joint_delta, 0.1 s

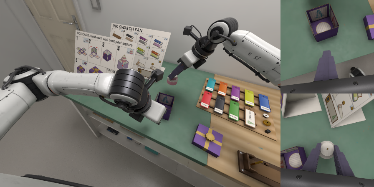R joints 80 27 -68 77 -102 78 -3, 623 -81 147, 30 33 -89, 76 -65 2, 35. L joints 75 26 -78 127 -120 92 71, 390 7 101, 34 -23 -91, -45 -89 5, 0. Torso joints 372. Base. Camera 149 13 491, 67 11 -73, 17 -99 0

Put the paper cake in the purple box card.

R497531519579557531437499 L500499500500500501500500 B500500500
